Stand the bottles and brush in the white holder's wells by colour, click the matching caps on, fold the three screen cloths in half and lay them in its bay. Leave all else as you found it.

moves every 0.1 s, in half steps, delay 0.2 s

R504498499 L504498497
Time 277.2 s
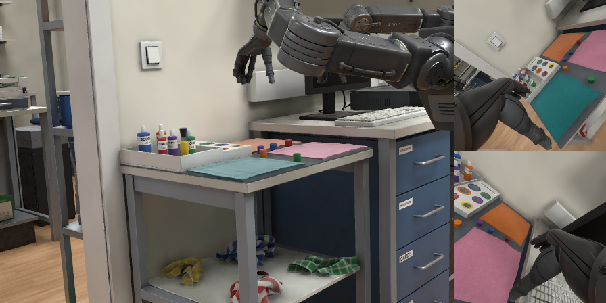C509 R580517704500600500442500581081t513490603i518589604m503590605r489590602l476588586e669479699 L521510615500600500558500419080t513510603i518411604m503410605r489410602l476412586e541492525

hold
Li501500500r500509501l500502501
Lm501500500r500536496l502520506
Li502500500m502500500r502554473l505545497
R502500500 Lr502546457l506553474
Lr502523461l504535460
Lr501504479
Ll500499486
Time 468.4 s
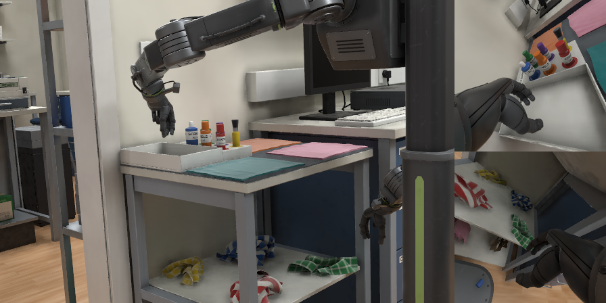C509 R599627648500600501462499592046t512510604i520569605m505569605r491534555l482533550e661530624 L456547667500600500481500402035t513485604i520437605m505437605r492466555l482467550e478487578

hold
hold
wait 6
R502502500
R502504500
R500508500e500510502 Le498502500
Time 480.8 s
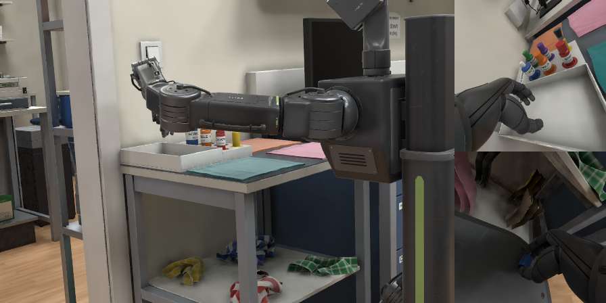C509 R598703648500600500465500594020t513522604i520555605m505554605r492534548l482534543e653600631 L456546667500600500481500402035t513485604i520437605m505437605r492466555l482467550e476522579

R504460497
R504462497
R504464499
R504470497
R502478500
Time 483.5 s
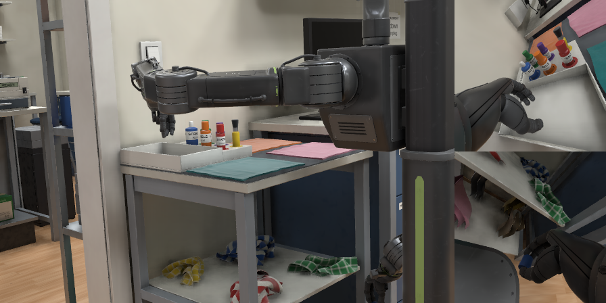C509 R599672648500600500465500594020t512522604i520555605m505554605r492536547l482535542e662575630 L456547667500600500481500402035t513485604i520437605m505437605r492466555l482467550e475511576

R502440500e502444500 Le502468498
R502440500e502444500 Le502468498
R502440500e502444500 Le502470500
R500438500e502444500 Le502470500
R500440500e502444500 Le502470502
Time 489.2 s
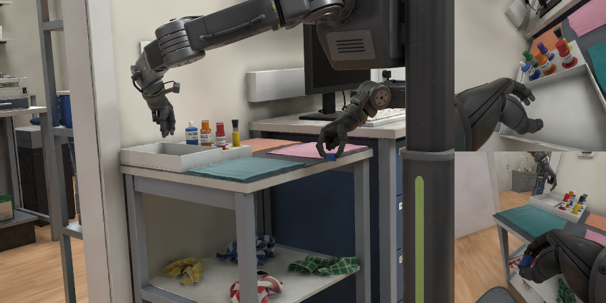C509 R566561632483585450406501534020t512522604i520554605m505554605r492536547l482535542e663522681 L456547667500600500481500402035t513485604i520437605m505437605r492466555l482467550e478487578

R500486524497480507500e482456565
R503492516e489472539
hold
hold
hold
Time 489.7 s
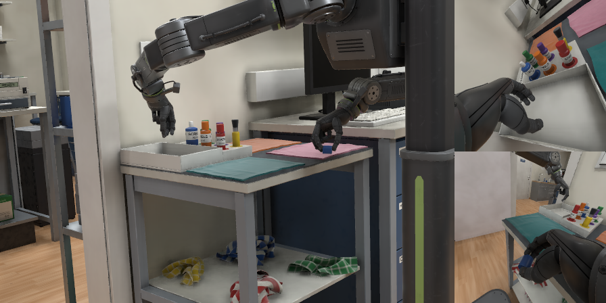C509 R565557637487584447402496518020t512522604i520554605m505554605r492536547l482535542e659515694 L456547667500600500481500402035t513485604i520437605m505437605r492466555l482467550e478487578

hold
R500500500
R495500505504498499500
R484498513508496499500
R472498526514494497500e462500525
R458496538518492497500e444496537
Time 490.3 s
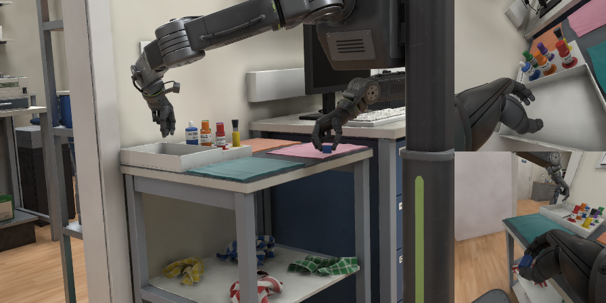C509 R565557638488584448401496516020t512522604i520554605m505554605r492536547l482535542e658515695 L456547667500600500481500402035t513485604i520437605m505437605r492466555l482467550e478487578

R447492553524490496500e426488549
R435486565529488494500e413480557
R429476574534486496500e404466563
R424468583538486495500e400452564
R425456589540486495500e402436563
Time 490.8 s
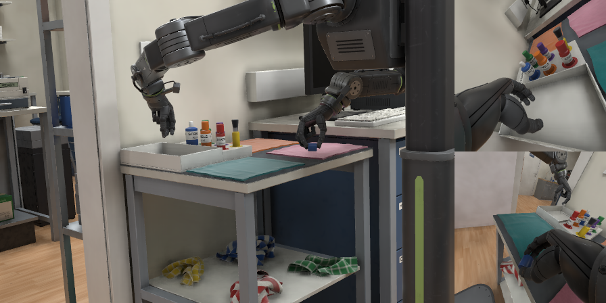C509 R553556650494592462400497508020t512522604i520554605m505554605r492536547l482535542e643512705 L456547667500600500481500402035t513485604i520437605m505437605r492466555l482467550e478487578

R428448593540486495500e407424558
R434440592538488497500e418414552
R441436586536492497500e431414543
R451438576530494498500e447420534
R465446562524496498500e462432525
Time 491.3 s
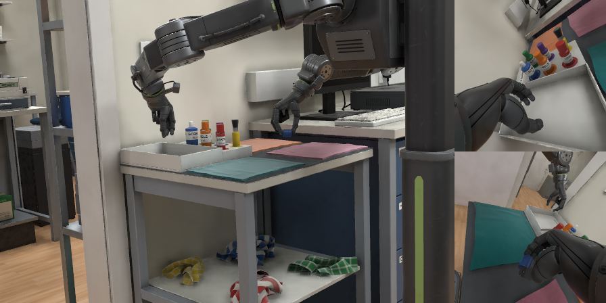C509 R539546669499599488400499499020t512522604i520554605m505554605r492536547l482535542e626497716 L456547667500600500481500402035t513485604i520437605m505437605r492466555l482467550e478487578

R478458543516498499500e477450517
R488474525510500500500
hold
hold
hold
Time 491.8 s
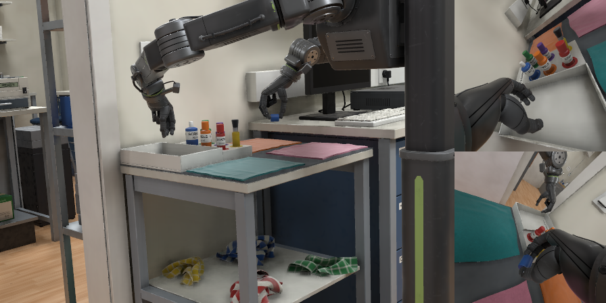C509 R533539678500600499400500497020t512522604i520554605m505554605r492536547l482535542e621488720 L456547667500600500481500402035t513485604i520437605m505437605r492466555l482467550e478487578

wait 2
R502506498e498506500 L502496500e501504504
R502514498t502510498i500496499e498514500 Le498508502
R502526500e498526500 Le496514499
R502534500e498534500 Le495520497
R502540500e498542500 Le495524497
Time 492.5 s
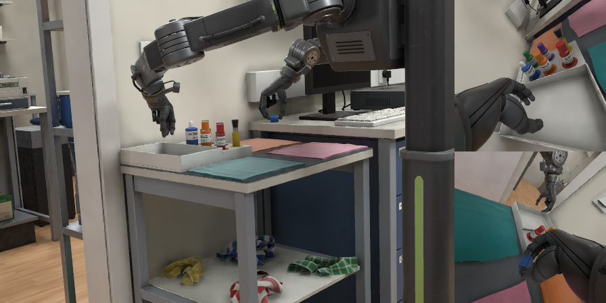C509 R533541678500600500400500497020t513522604i520555605m505554605r492536547l482535542e620490720 L456546667500600500481500402035t513485604i520437605m505437605r492466555l482467550e478488578

R502544500e498548500 Le495526497
R502548500e498552500 Le495528497
R502550500e498552500 Le496530499
R502548498e498550500 Le496530499
R502544498e498544500 L502498498e498526500
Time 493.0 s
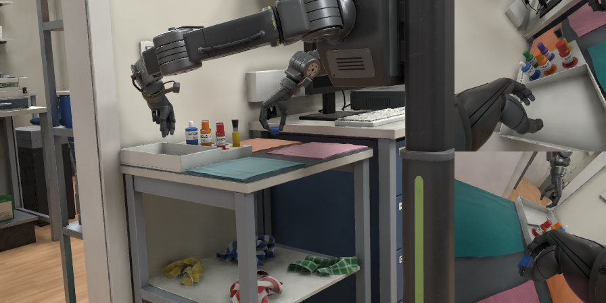C509 R533550678500600500400500497020t513522605i520555605m505554605r492536547l482535542e620499720 L456546667500600500481500402035t513485604i520437605m505437605r492466555l482467550e476493576

R502538498e498538498 Le498524500
R502530500e500530500 Le498518502
R502520500e500522500 L504500499
hold
hold
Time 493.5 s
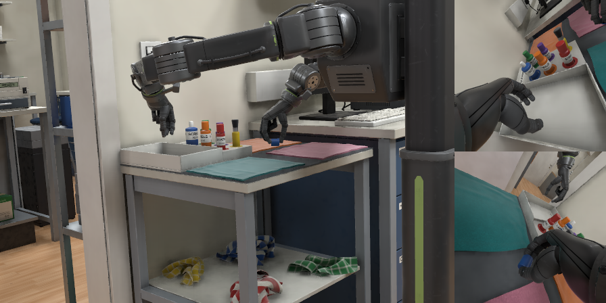C509 R533558678500600500400500497020t513522605i520555605m505554605r492536547l482535542e620507720 L456546667500600500481500402035t513485604i520437605m505437605r492466555l482467550e476497575

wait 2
R502502498500502500500
R502504498500504500500
R502508498500510500500
R502510500500516500500t500510498
R500512500500520500500
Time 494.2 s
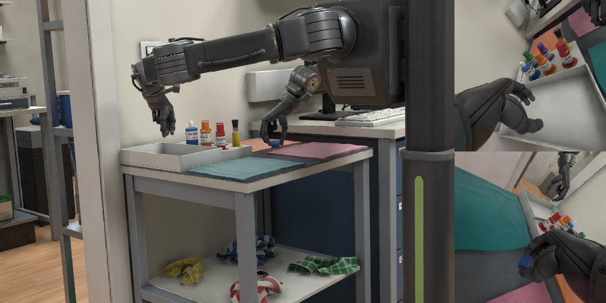C509 R533559678500600500400500498020t513522605i520555605m505554605r492536547l482535542e620508720 L456546667500600500481500402035t513485604i520437605m505437605r492466555l482467550e476498575

R500512500502524500500
R500514498502524500500
R502514498502524502500
R502514500500524502500
R502512500500522502500
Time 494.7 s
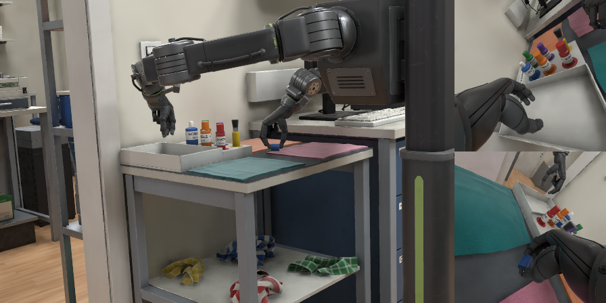C509 R533561678500600500401500513020t513522605i520555605m505554605r492536547l482535542e619512718 L456546667500600500481500402035t513485604i520437605m505437605r492466555l482467550e476498575

R502510500500520500500
R502508498500516500500
R502506500500512500500
R502504500502508500500
hold
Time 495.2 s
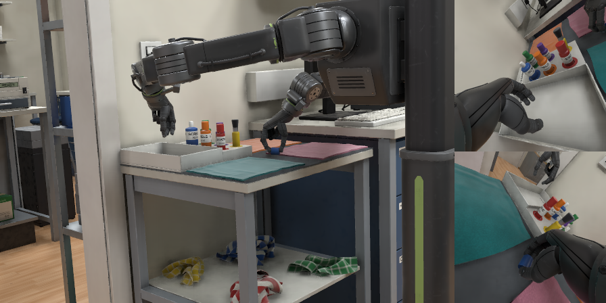C509 R533564678500600500404500528020t513522605i520555605m505554605r492536547l482535542e617515717 L456546667500600500481500402035t513485604i520437605m505437605r492466555l482467550e476498575

hold
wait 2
R502500498
R502502498
R502504500
R500504500498502500500
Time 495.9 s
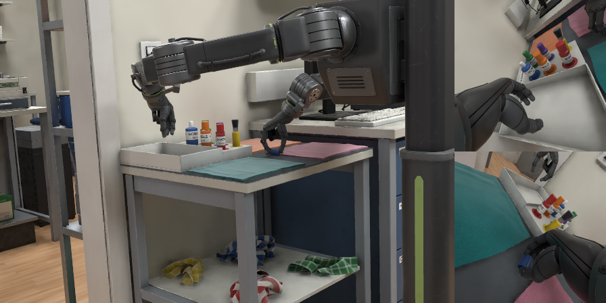C509 R533565678500600501405500530020t513522605i520555605m505554605r492536547l482535542e617516717 L456547667500600500481500402035t513485604i520437605m505437605r492466555l482467550e476498575

R500504500
R500504500
R502504500
R502504500
R502504500
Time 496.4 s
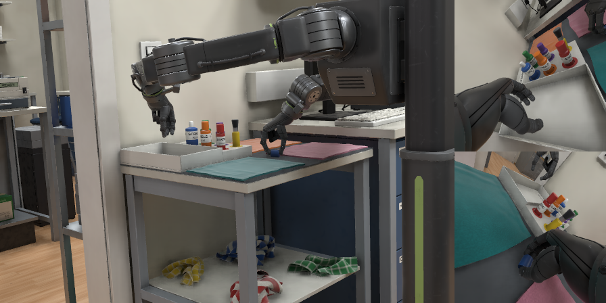C509 R533566679500600500405500531020t513522605i520555605m505554605r492536547l482535542e617516716 L456547667500600500481500402035t513485604i520437605m505437605r492466555l482467550e476498575

R502504500
R502504498
R502506498
R502498500
R502498500
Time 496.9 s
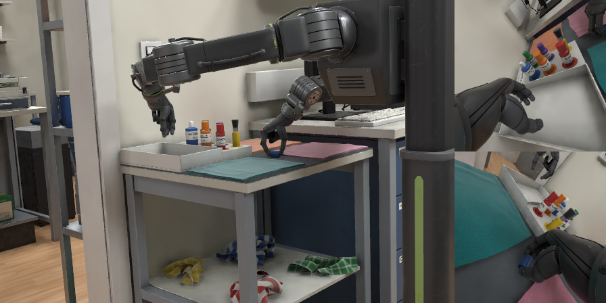C509 R533566679500600500405500531020t513522605i520555605m505554605r492536547l482535542e617517716 L456546667500600500481500402035t513485604i520437605m505437605r492466555l482467550e476498575

hold
hold
hold
hold
Rt501508498i499497500m500497499
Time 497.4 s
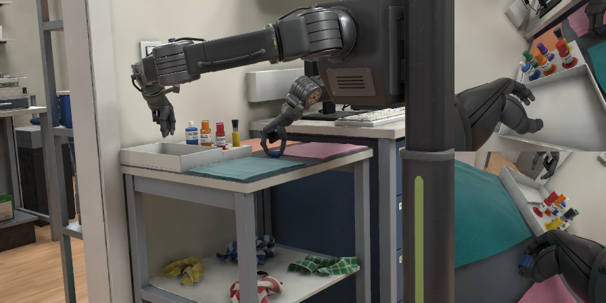C509 R533566679500600500405500531020t512522605i520555605m505553605r492536547l482535542e617517716 L456547667500600500481500402035t513485604i520437605m505437605r492466555l482467550e476498575

Rt500503500i500499500m500499500
Rt500499500i500501500m500501500
Rm500501500
Rt500498500i500502500m500502500
Rt500498500i500502500m500502500
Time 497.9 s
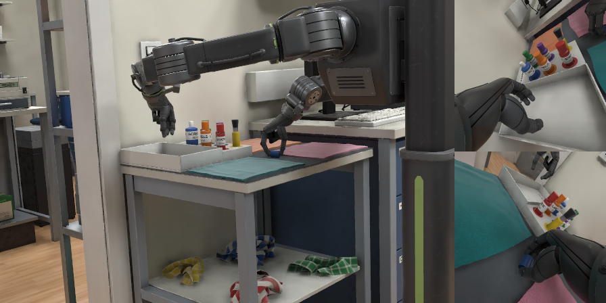C509 R533566679500600500405500531022t512521605i520556605m505555605r492536547l482535542e617517716 L456546667500600500481500402035t513485604i520437605m505437605r492466555l482467550e476498575

Rt500495500i500505500m500506500r500500501l500500501
Rt500491500i500511500m500511500r500499504l500499503
Ri500509500m500510500r500499503l501498503
Rm500507500r500498505l500499503
Rr500500503
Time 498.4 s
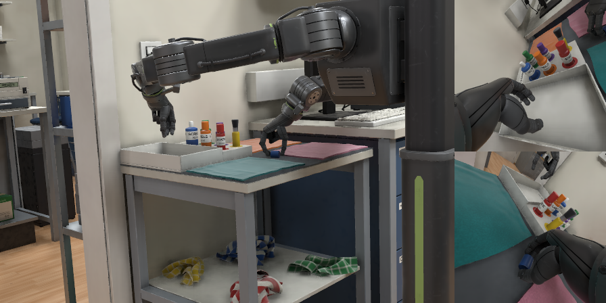C509 R533566679500600500405500531036t512514605i520564605m506563605r492535549l482534544e617517716 L456547667500600500481500402035t513485604i520437605m505437605r492466555l482467550e476498575

Rr499500503l500500502
Rr500500502
Rr500500502
Rl500500501
Rr500500501l500500501
Rl500500501
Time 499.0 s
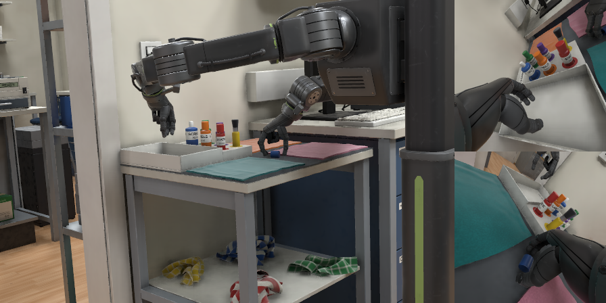C509 R533566679500600500405500531044t512511605i520567605m506567605r492534555l482533549e617517716 L456547667500600500481500402035t513485604i520437605m505437605r492466555l482467550e476498575

Rr500499501l500500501
Rl500500501
R502496500
R502490500l501500501
R502478500
R502462500
R501448506500498502500
R504438520500494500500
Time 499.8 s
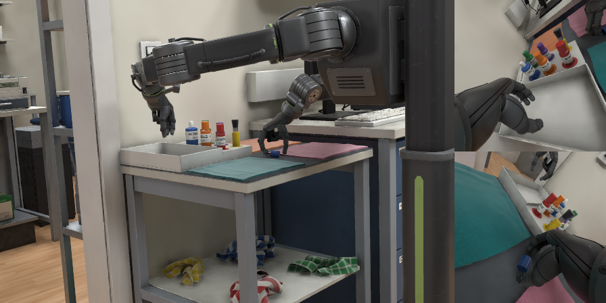C509 R533563679500600500405500531044t512511605i520567605m506567605r492534556l482533550e617515717 L456547667500600500481500402035t513485604i520437605m505437605r492466555l482467550e476498575

R503436538500486500500
R505444558500480500500
R503454573500476500500
R505462580500474502500
R503464583500472502500
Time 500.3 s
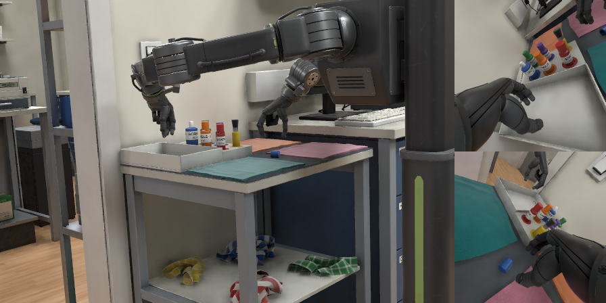C509 R533552687500600500402500521044t512511605i520567605m506567605r492534556l482533550e622507720 L456547667500600500481500402035t513485604i520437605m505437605r492466555l482467550e476498575

R499466584500472502500
R492470585500472500500
R483474585500470500500
R475478584500470500500e485478505
R466484580500470502500e468484504
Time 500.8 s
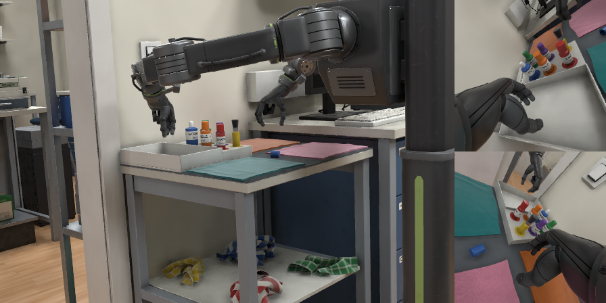C509 R532546704500600500400500501044t512511605i520567605m506567605r492534556l482533550e629500721 L456546667500600500481500402035t513485604i520437605m505437605r492466555l482467550e476498575

R457488577500472502500
R452492572502472502500
R448496569502472502500
R447498563502474502500
R448500559502476500500
